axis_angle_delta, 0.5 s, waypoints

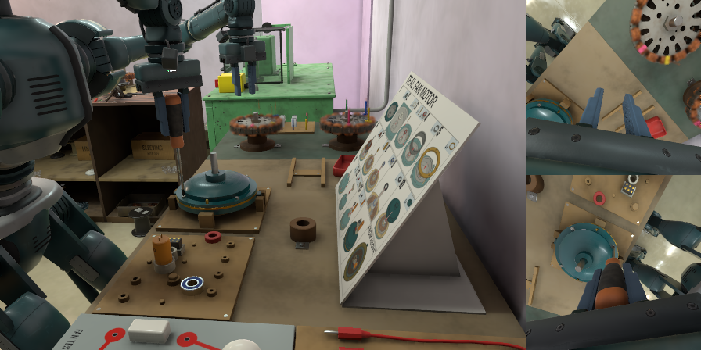R 332 -2 189, 0 -1 -100, -79 -61 0, 29. L 405 343 195, 0 0 -100, 82 57 0, 30. Base. Camera 616 -747 386, -15 92 -36, 99 14 -5

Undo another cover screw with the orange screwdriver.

right position: 0.0 0.0 -0.3; rotation: -0.01 -0.01 1.00 7.6; gripper: 0.1
left position: 0.1 0.0 0.1; rotation: -0.69 -0.62 -0.38 0.2; gripper: 3.1
base: 0.0 0.0 0.0
